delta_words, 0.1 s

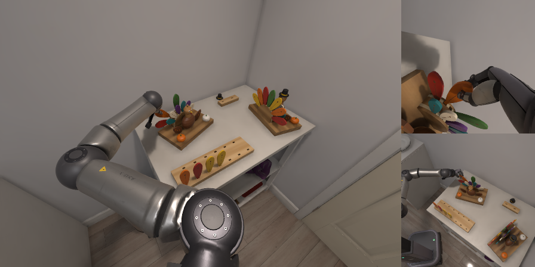R -195 455 599, 32 83 46, -79 -4 62, 1, tips 14 31 105, 20 45 106, 6 45 106, -8 36 46. Base. Head -78 45. Camera 1455, 0 71 71, 100 0 0

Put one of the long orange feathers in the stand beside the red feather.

R right 2 down 1 away 3 ccw 1 close 1t501516494i497491496m499492496r500500500
